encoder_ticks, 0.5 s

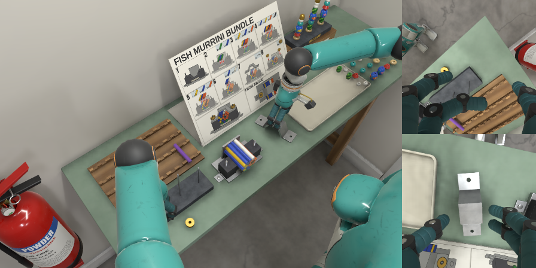R joints 78 58 -66 103 85 -88 -35, 459 -182 66, 0 0 -100, -12 99 0, 55, tips 0 -37 146, 12 36 147, -12 36 147. L joints 123 76 -119 97 -64 72 72, 474 324 172, -1 -1 -100, 77 64 -1, 63, tips 0 72 145, 12 -31 146, -12 15 123. Torso joints 479. Base. Camera 176 468 933, 40 -41 -82, -72 -70 0
2941,2702,1295,3221,3017,1045,1649,55,0,-37,146,12,36,147,-12,36,147,3449,2915,698,3146,1324,2866,2871,63,0,72,145,12,-31,146,-12,15,123,479,0,0,2048

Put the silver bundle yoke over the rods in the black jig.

2922,2679,1279,3194,2991,1063,1629,56,0,-37,146,12,36,147,-12,36,147,3448,2915,698,3146,1324,2866,2871,63,0,72,145,12,-31,146,-12,15,123,479,0,0,2048
